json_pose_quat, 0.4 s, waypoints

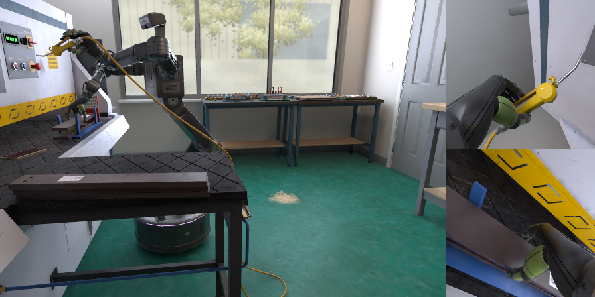R 511 -165 74, 1 -1 -100, 94 -35 1, 71, tips 15 4 125, 24 90 126, 6 90 125, -10 43 56, -22 42 51. L 528 347 470, 73 68 -9, -34 24 -91, 32, tips 15 -20 125, 21 -66 126, 4 -67 125, -12 -66 122, -27 -62 109. Base. Camera 572 1795 359, -46 -85 -26, -88 48 0
{"right": {"position": [0.511, -0.165, 0.074], "rotation": [0.005, 0.821, 0.570, 0.000], "gripper": 0.071, "thumb": [0.015, 0.004, 0.125], "index": [0.024, 0.090, 0.126], "middle": [0.006, 0.090, 0.125], "ring": [-0.010, 0.043, 0.056], "little": [-0.022, 0.042, 0.051]}, "left": {"position": [0.528, 0.347, 0.470], "rotation": [0.660, -0.602, 0.429, -0.134], "gripper": 0.032, "thumb": [0.015, -0.020, 0.125], "index": [0.021, -0.066, 0.126], "middle": [0.004, -0.067, 0.125], "ring": [-0.012, -0.066, 0.122], "little": [-0.027, -0.062, 0.109]}, "base": [0.000, 0.000, 0.000]}

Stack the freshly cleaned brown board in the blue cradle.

{"right": {"position": [0.509, -0.173, 0.046], "rotation": [0.005, 0.821, 0.570, 0.002], "gripper": 0.057, "thumb": [0.017, 0.040, 0.120], "index": [0.022, 0.072, 0.125], "middle": [0.006, 0.069, 0.121], "ring": [-0.010, 0.044, 0.055]}, "left": {"position": [0.528, 0.348, 0.470], "rotation": [0.660, -0.601, 0.429, -0.135], "gripper": 0.016, "thumb": [0.014, -0.033, 0.123], "index": [0.021, -0.060, 0.124], "middle": [0.004, -0.064, 0.124], "ring": [-0.012, -0.065, 0.121]}}
